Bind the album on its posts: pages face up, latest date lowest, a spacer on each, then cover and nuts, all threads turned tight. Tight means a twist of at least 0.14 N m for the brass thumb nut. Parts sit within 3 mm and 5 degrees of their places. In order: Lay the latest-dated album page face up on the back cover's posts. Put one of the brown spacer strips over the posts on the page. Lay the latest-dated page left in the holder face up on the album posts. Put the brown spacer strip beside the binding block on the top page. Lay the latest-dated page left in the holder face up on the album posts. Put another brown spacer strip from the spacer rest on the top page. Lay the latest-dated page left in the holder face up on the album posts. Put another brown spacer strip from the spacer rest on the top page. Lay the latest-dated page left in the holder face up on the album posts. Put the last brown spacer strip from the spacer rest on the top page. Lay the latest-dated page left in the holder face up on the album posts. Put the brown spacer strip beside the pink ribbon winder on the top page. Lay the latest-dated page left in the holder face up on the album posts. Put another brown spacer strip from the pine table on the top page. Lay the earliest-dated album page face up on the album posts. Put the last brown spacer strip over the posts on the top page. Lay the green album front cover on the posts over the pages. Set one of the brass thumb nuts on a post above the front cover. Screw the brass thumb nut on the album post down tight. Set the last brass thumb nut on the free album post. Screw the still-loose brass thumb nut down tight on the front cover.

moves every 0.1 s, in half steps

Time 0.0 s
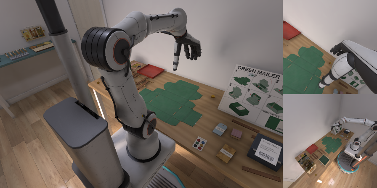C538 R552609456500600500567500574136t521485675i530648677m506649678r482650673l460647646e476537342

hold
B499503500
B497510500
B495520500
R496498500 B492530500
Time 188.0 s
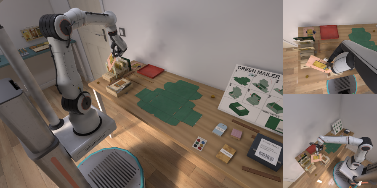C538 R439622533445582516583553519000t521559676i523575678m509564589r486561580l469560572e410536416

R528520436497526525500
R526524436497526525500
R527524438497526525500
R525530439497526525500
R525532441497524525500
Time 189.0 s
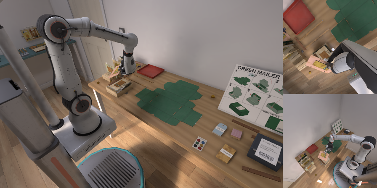C538 R451639504427550547548586482000t521559676i523575678m509564589r486561579l469560572e411535408

R515552456497524525500
R513556460497524525500
R512558464497526525500
R509558471497526523500
R507554475496522521500
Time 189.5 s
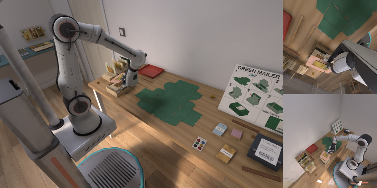C538 R455654496431534563520594472000t521559676i523575678m509564589r486561579l469560572e420537412

R504540481498516516500
R503526488499512510500
R501512494
R500502496498502500500
hold
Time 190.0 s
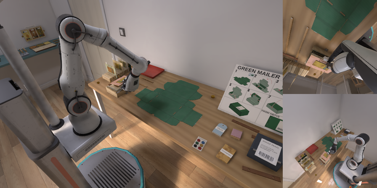C538 R456659494433530568512595470000t521559676i523575678m509564589r486561579l469560572e425538414

hold
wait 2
R498500500
R498500502
hold
hold
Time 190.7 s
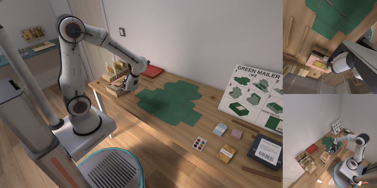C538 R455659494433530568512595470000t521559676i523575678m509564589r486561579l469560572e425538414

hold
R493496505502500500500
R484492514
R475490523502500500500
R471492526t506529487i506471486
R475496523
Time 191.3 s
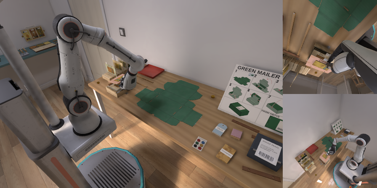C538 R451657499433530568512595471000t521559676i523575678m509564589r486561579l469560572e422537414

R480500519
R485506512
R491508507
R494510503
R496510502
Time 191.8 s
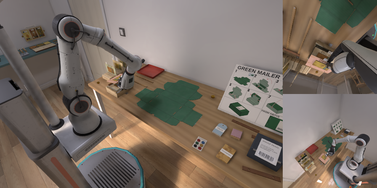C538 R447659502433530568512595471000t521559676i523575678m509564589r486561579l469560572e422538416

R496510502
R496510502
R498508500
R498506500
R498504500
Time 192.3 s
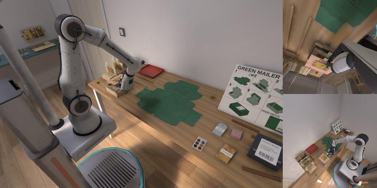C538 R446662503433529569512595471000t521559675i523575678m509564589r486561579l469560572e423538417

hold
hold
hold
R500496500498498498500
R500492500495498495500
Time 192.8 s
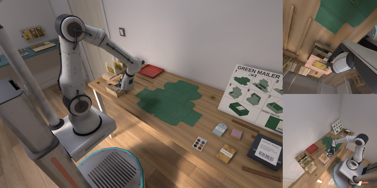C538 R447662503433531568513595470000t521559675i523575678m509564589r486561579l469560572e423538417

R498494498495498495500
R498500498
R500502498
R502502498
hold
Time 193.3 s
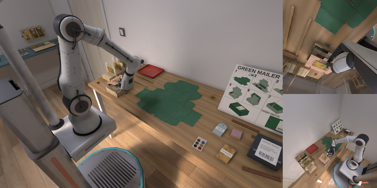C538 R446662502433533567515594469000t521559675i523575678m509564589r486561579l469560572e422538417

R502502500
hold
R500502500
R498500500
R496500500
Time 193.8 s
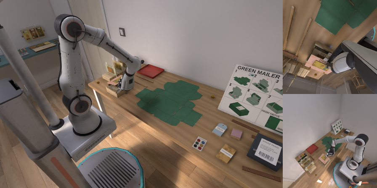C538 R447663503433533567515594469000t521559675i523575678m509564589r486561579l469560572e423538417

R498500498
R500502498
hold
hold
hold
R500504500496500497500
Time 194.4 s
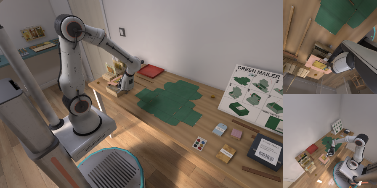C538 R446663503433533567515594469000t521559675i523575678m509564589r486561579l469560572e423538417

R498508500491500493500
R498510500491500491500
R498508500493500491500
R498506500495500493500
Rt505522491i504478490
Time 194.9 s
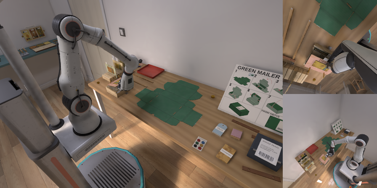C538 R446666503436542564521590462000t521559675i523575678m509564589r486561579l469560572e421538417

Rt501507498i501492498
Rt500499500i500501500
Rt500499500
Rt500498500i500501499
Rt501498500i500502500
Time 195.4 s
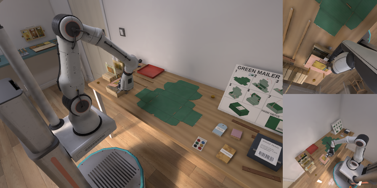C538 R446666503436542564522590462000t521557676i523578678m509564589r486561579l469560572e421538417

Rt501496500i500504500
R500498498i499504500
Rt500498500i499502500
hold
R502498498
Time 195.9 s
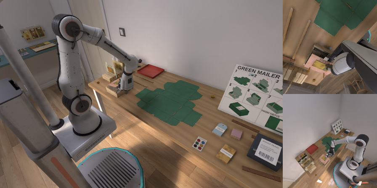C538 R446666503436542564522590462000t521553676i523581678m509564589r486561579l469560572e421538417

R507498493
R514496484
R523488475
R531478470
R530456468i501500500m499500501r500500501l500500501
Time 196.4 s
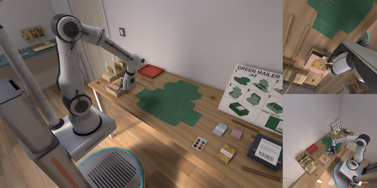C538 R452662497436542564521590462000t521553676i523581678m509564589r486561579l469560572e421537415

R529438470t500499500m499500503r500499502l500499502
R522438479t500498501i501501500m499498510r500497509l501497507
R513452488i500501500m500499506r500498506l502495507
R505474495m500499510r500496506l501498507
R502490498t500499500m500500508r500497505l500501504
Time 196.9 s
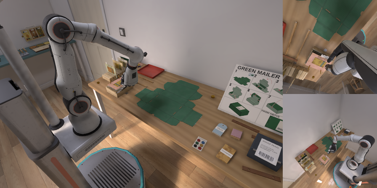C538 R456651493436543564522590462000t521551677i524582678m508562600r486557588l469555581e415536409

Rl500501504
Rr500500503
Ri499501500m501500501
Rt500493501i498510502
Rt499473504i497531504r500501501
Rt500451502i498549501
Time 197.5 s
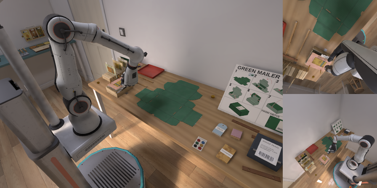C538 R456650493436542564522590462016t521541678i522595681m509562605r486556592l469556584e416536410

Rt500446498i499548497r500501501
Rt501460495i501534495r500501501l501499501
Ri501518496
hold
hold
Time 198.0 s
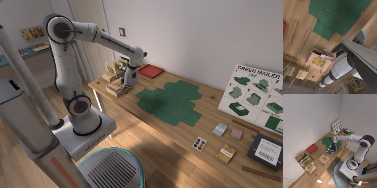C538 R456650493436542564522590462099t522485675i521648676m509562605r486557594l470555585e416536410

R499496508500496498500t500507501i500498501
R500492518501490494500t500513502i500492502
R502488532503482490500t500516501i500489502
R505484544504476485500t500512500i500489501
R507484554506472481500t500510500i500489500
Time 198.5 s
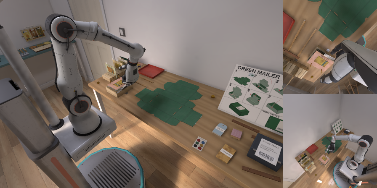C538 R456648500432546557533589467077t522501677i522636679m509562605r486557594l470555585e417536412

R505486558508472481500t500511500i500490500
R503490558508472481500t500513500i500490500
R505492560508472481500t500511500i500490500
R505494560508472479500t500509499i500490500
R503496558508472481500t500508494i500490499
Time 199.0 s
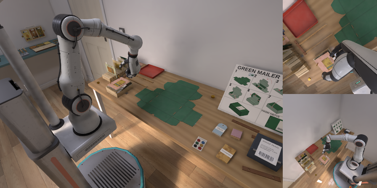C538 R457647515427556539555582485052t522518677i522620678m509562605r486557594l470555585e421538420

R503496558508472481500t500509487i500489492
R503500558508472481500t500508485i500488484
R503502558508472481500t500503491i502488480
R503504558508472481500t501505490i502490487
R501504558508472481500t502510493i502490494
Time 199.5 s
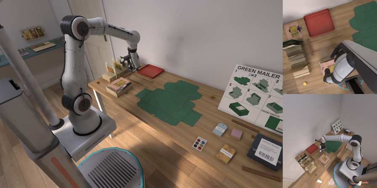C538 R458648531429567522570571507031t523529660i523599658m509562605r486557594l470555585e425542430

R501506556508472479500t501509494i498504510
R501508556508472479500t502515496i499500506m500500497r499500497l500501497
R501512556508472481500t500498500i501496497m500500501r499500500l500501500
R501514554508472481500t501501501i502494492r500500501l500500501
R500516552508472481500i501497494
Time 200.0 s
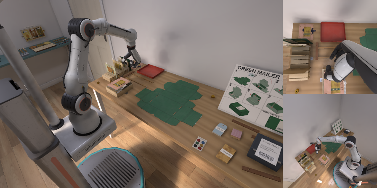C538 R459652546439579507576557532018t524539655i524594658m509562605r486557593l470556584e427547440

R500518552510472481500t500502499i501495497m500500499r501500500l501500500
R500522550510472481500t500507497i502489496m500500496r500500496l501500496
R500524548508472479500t500500499i500499500m499500500r499500500l500500499
R500526546508472479500t500499501i499504502r499500501l500500501
R499530544510472481500
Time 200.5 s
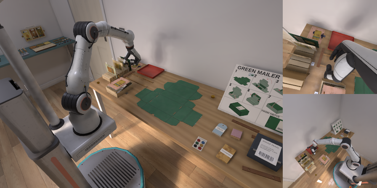C538 R459659560453588497572540556013t524542654i525590656m509562605r486557593l470556584e427553450

R499534542510472481500m500500501r500500501
R499536538508474481500
R500538534508472481500
R500542530510472481500
R499544526510472481500
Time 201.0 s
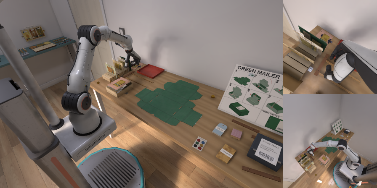C538 R460670571471595492559524577015t524541655i524593657m509562606r486557594l470556585e428559458

R498544520508474481500
R498542516506476483500
R497534510506482487500
R500522504505488491500
hold
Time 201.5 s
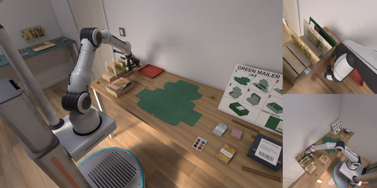C538 R460681576486599492545513588015t524541655i524593657m509562606r486557594l470556585e427563463

hold
R500498496
hold
R500498498
hold
R502496498
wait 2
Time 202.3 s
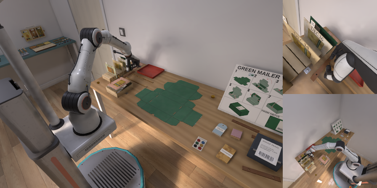C538 R460681576487599492545513589015t524541655i524593657m509562606r486557594l470556585e427563463

hold
R502500498
R500506498
R500510498
R500510498
R500508498502500500500
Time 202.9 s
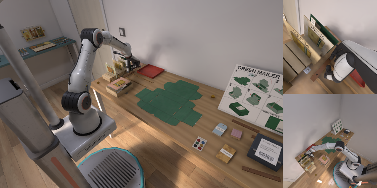C538 R460683576487599492545513589015t524541655i524593657m509562606r486557594l470556585e428564463

R500508498
R500508498
R500508498
R500508498
R500510496
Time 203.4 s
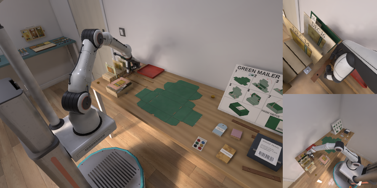C538 R460686576487599493545512589015t524541655i524593657m509562606r486557594l470556585e428565464

R500510496
R500510498
R500510498
R500510498
R500496496
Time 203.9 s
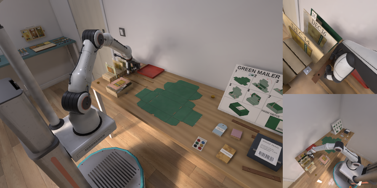C538 R460688576487599494545512589014t524541655i525591655m509562606r486557594l470556585e428566465

hold
hold
hold
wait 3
R498500496
R495502493500498500500
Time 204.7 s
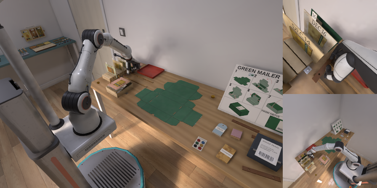C538 R460688576487599493545512589015t524541655i524593657m509562606r486557594l470556585e428565465

R490504487
R494504483
R499504476
R505504471
R507504471
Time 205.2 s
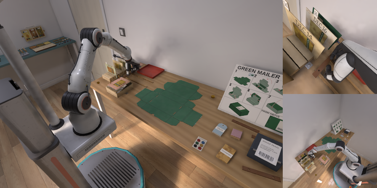C538 R460688571487599494544511589015t524541655i525592656m509562606r486557594l470556585e428563462

R507504471
R507504471
R507502471
R507504473
R507500475
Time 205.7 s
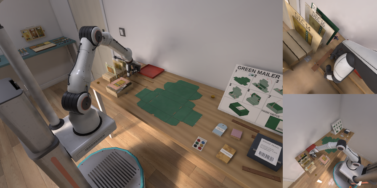C538 R461689565487599493544512589015t524541655i524593657m509562606r486557594l470556585e428560459

R507500473
R506500479
R503498490
hold
hold
hold
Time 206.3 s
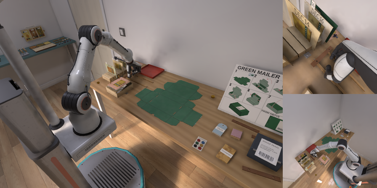C538 R462689562487599493544512589015t524541655i524593657m509562606r486557594l470556585e429558457

R500490498
R500482498
R500474498
R500472498
R500474498
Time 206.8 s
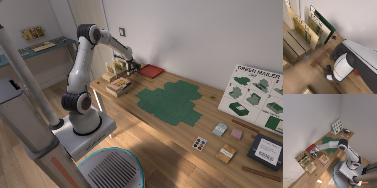C538 R462684562487599493544512589015t524541655i524593657m509562606r486557594l470556585e428557455

R500480498
R500486498
hold
hold
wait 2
R489500507506510497500t500504500i500497500
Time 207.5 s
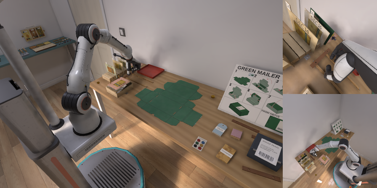C538 R462682562487599493544512589015t524541655i524593657m509562606r486557594l470556585e427556454

R478504517510518497500t500506500i501495500
R472504518512518497500i501494500
R478502515510516497500i501495500
R480500515510514497500
R478502517510514497500t500498500i500499499
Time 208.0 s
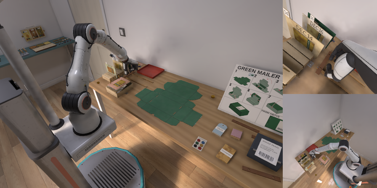C538 R457683567489599503557503582006t524547655i526587657m509562605r486557594l470556585e423555455

R478504515510514497500t500501499i500495498m500500499r500500499l500500499
R478502515508514497500t500501500i500499500m500501500r501500500l501500500
R480502515508514497500t500502499i500498499r500500499
R480506517508512497500t500501500i500501500m500500501r500500501
R484512516506506497500
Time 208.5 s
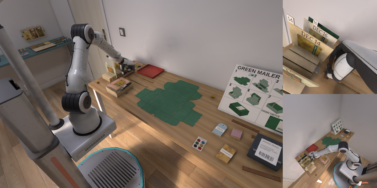C538 R451685572493599512567496574004t524548654i526585656m509562605r486557593l470556585e419556458

R487516512t500500501
R494516503
R498514500
R500510500
R500508498
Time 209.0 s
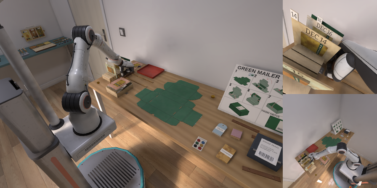C538 R449689574493599513567495574005t525548655i526585656m509562606r486557594l470556585e418559461

hold
R503500494
R509498491
R512498486
R516500482
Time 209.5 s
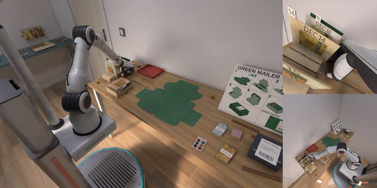C538 R450690573493599513567495574004t525548655i526585656m509562606r486557594l470556585e419559461

R517500478
R519500477t499499500
R520500479
R518500480
R514498484t498498501
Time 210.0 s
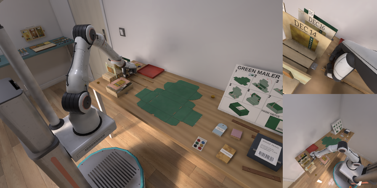C538 R455690568493599513567495574004t525549654i526585656m509562606r486557594l470556585e421557458

R507498491
R502494496
R496486498
R496474500
R498464500t501500500
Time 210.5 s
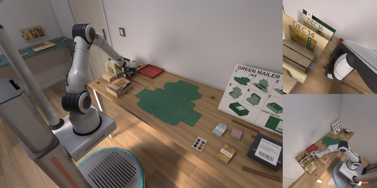C538 R456687567493599513567495574005t523547655i526585656m509562606r486557594l470556585e421556457

R500468500t501501500
R500484498
hold
hold
hold
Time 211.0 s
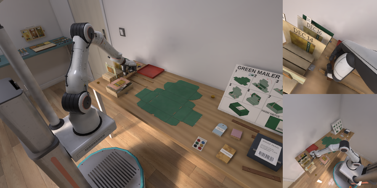C538 R456684568493599513567495574004t524548655i526585656m509562606r486557594l470556585e420554455

R500496496500506500500t500495500i499505501
R499496494500514500500t500493500i499507501
R497498492498522500500i499506500
R497500490496528502500
R497498488496534502500
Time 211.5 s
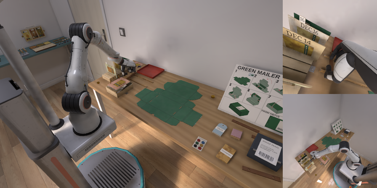C538 R455684566494599512580497560015t524541655i525592656m509562606r486557594l470556585e418554456

R497498488496536500500
R496498486496538498500
R497498488496536500500
R499498488496536500500
R499498488494536501500
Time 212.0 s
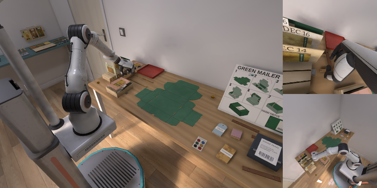C538 R455684563498599510596499529015t524541655i525592656m509562606r486557594l470556585e414556459

R497498488494538501500
R497498488494536501500
R497500488496536500500
R499498488496536500500
R497498488494536501500
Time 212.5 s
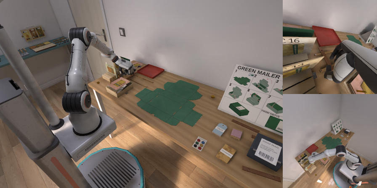C538 R454683560500600507600500494015t524541655i525592656m509562606r486557594l470556585e412561465

R497498490494536503500
R499498490496536500500
R499498488496536500500
R499498488494536503500
R499498490494536503500
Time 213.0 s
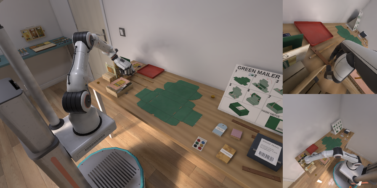C538 R453683557500600503592501461015t524541655i525592656m509562606r486557594l470556585e412569471

R499500490496534500500
R499500488496532500500
R501498490496524500500
R501498494498516502500
hold
